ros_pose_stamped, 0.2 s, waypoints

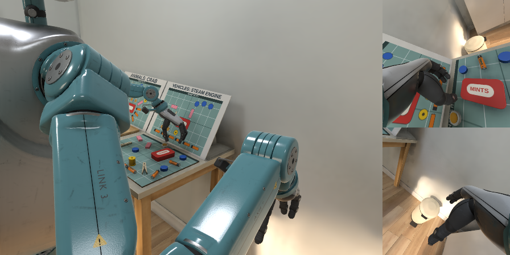R 351 -444 884, 0 0 -100, 100 0 0, 96, tips 15 -12 123, 21 106 124, 4 106 125. L 597 156 810, 0 0 -100, -62 78 0, 42, tips 15 -18 124, 24 -76 125, 7 -75 125. Base. Camera -80 -613 1242, 67 66 -34, 71 -70 4
right_pose: {position: {x: 0.3505, y: -0.4443, z: 0.8844}, orientation: {x: 0.707, y: 0.707, z: 0.001, w: 0.001}}
right_gripper: {position: 0.0960}
right_thumb: {thumb_x: 0.0150, thumb_y: -0.0119, thumb_z: 0.1231}
right_index: {index_x: 0.0212, index_y: 0.1056, index_z: 0.1243}
right_middle: {middle_x: 0.0040, middle_y: 0.1062, middle_z: 0.1253}
left_pose: {position: {x: 0.5965, y: 0.1556, z: 0.8096}, orientation: {x: 0.328, y: -0.945, z: -0.001, w: 0.000}}
left_gripper: {position: 0.0424}
left_thumb: {thumb_x: 0.0147, thumb_y: -0.0182, thumb_z: 0.1240}
left_index: {index_x: 0.0240, index_y: -0.0760, index_z: 0.1251}
left_middle: {middle_x: 0.0068, middle_y: -0.0753, middle_z: 0.1249}
base: {forward: 0.0000, left: 0.0000, turn_left: 0.000}

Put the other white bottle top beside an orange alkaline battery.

right_pose: {position: {x: 0.3508, y: -0.4444, z: 0.8842}, orientation: {x: 0.707, y: 0.707, z: 0.000, w: 0.001}}
left_pose: {position: {x: 0.6014, y: 0.2032, z: 0.8091}, orientation: {x: 0.283, y: -0.959, z: -0.001, w: 0.000}}
left_gripper: {position: 0.0427}
left_thumb: {thumb_x: 0.0148, thumb_y: -0.0184, thumb_z: 0.1240}
left_index: {index_x: 0.0241, index_y: -0.0756, index_z: 0.1251}
left_middle: {middle_x: 0.0068, middle_y: -0.0754, middle_z: 0.1248}
base: {forward: 0.0000, left: 0.0002, turn_left: 0.000}
